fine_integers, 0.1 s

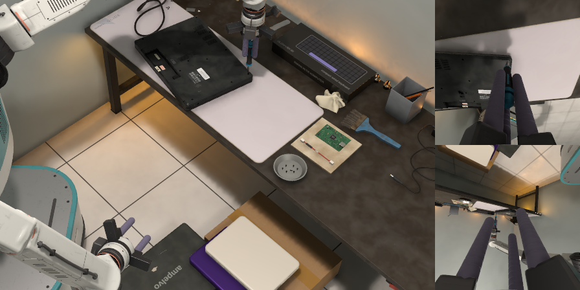R 472 -185 160, 22 79 -57, -70 -28 -66, 48. L 761 485 126, 0 0 -100, 77 -64 0, 17. Camera 648 -1043 1582, 1 62 -78, 100 2 3
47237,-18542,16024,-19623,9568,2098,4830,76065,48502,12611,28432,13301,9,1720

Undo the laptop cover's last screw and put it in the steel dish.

47252,-18539,16019,-19625,9568,2096,4830,76033,48492,12332,25390,18480,10,27
